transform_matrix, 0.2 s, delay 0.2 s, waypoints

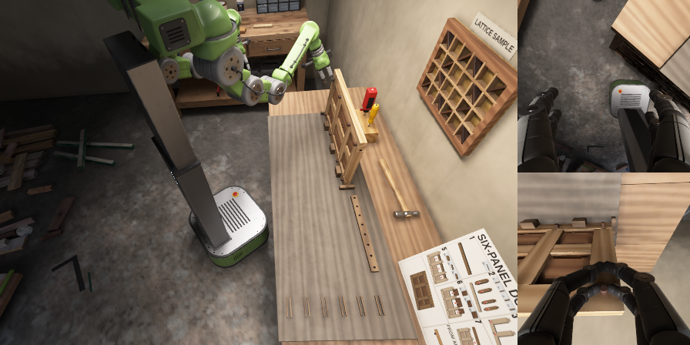R 673 -114 259, 35 -25 -90, 58 82 0, 0, tips 18 -5 146, 18 6 146, -18 12 145, -18 -13 146. L 425 316 230, 0 0 -100, 0 -100 0, 126, tips 18 74 147, 18 -74 147, -18 -74 147, -18 74 147. Base. Camera -219 -873 989, 31 54 -78, 81 -58 -8
right matrix: -0.736 0.577 0.355 0.673 0.519 0.817 -0.252 -0.114 -0.435 -0.001 -0.901 0.259; gripper: 0.000; thumb: 0.018 -0.005 0.146; index: 0.018 0.006 0.146; middle: -0.018 0.012 0.145; ring: -0.018 -0.013 0.146
left matrix: 1.000 -0.001 0.000 0.425 -0.001 -1.000 0.000 0.316 0.000 0.000 -1.000 0.230; gripper: 0.126; thumb: 0.018 0.074 0.147; index: 0.018 -0.074 0.147; middle: -0.018 -0.074 0.147; ring: -0.018 0.074 0.147
base: 0.000 0.000 0.000

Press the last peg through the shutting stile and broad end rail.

right matrix: -0.737 0.575 0.354 0.667 0.516 0.818 -0.254 -0.110 -0.436 -0.005 -0.900 0.258; thumb: 0.018 0.007 0.140; index: 0.018 -0.012 0.136; middle: -0.018 -0.004 0.138; ring: -0.018 0.005 0.137
left matrix: 1.000 -0.001 0.000 0.426 -0.001 -1.000 0.001 0.316 0.000 -0.001 -1.000 0.230
base: 0.000 -0.001 0.000
